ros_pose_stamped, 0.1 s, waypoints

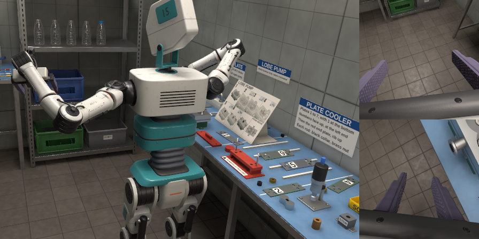R 432 -229 129, 38 2 -93, -55 -80 -24, 50. L 250 523 334, 70 -27 -66, -27 -96 10, 128. Base. Camera -1365 667 833, 83 -43 -36, -43 -90 9
right_pose: {position: {x: 0.4318, y: -0.2291, z: 0.1285}, orientation: {x: -0.932, y: 0.306, z: -0.179, w: 0.069}}
right_gripper: {position: 0.0499}
left_pose: {position: {x: 0.2499, y: 0.5230, z: 0.3336}, orientation: {x: 0.906, y: -0.104, z: 0.397, w: 0.103}}
left_gripper: {position: 0.1280}
base: {forward: 0.0000, left: 0.0000, turn_left: 0.000}

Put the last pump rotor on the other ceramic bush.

right_pose: {position: {x: 0.4322, y: -0.2290, z: 0.1282}, orientation: {x: -0.932, y: 0.309, z: -0.177, w: 0.067}}
left_pose: {position: {x: 0.2499, y: 0.5235, z: 0.3335}, orientation: {x: 0.906, y: -0.104, z: 0.397, w: 0.103}}
base: {forward: -0.0630, left: 0.0000, turn_left: 0.001}
